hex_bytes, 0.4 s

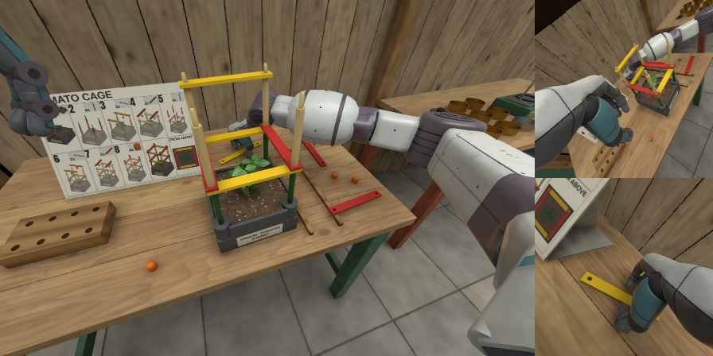R -103 492 673, -2 100 3, -65 -3 76, 24, tips 24 28 133, 25 89 135, 8 55 93. L -247 99 165, 0 100 0, -21 0 -98, 36, tips 21 -30 153, 34 -86 154, 9 -86 155. Base. Head -32 43. Camera 494, 0 68 73, 100 0 0

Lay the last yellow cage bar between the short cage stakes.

7FF7F881A8008017AACD78008008008017F0803800800800800800800800800800B27800800800800800800800800800800800800800800
